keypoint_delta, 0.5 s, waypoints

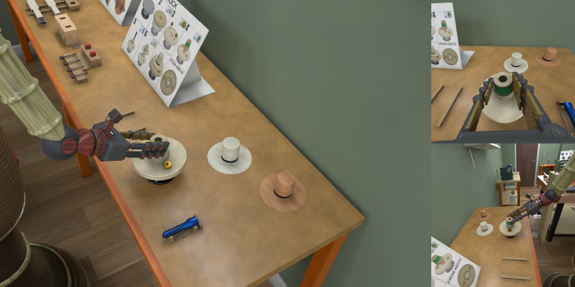R -122 813 790, 67 51 54, 63 0 -78, 46. Camera 1790, 4 71 70, 100 -5 0

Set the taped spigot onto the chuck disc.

R501502500506499494494499509
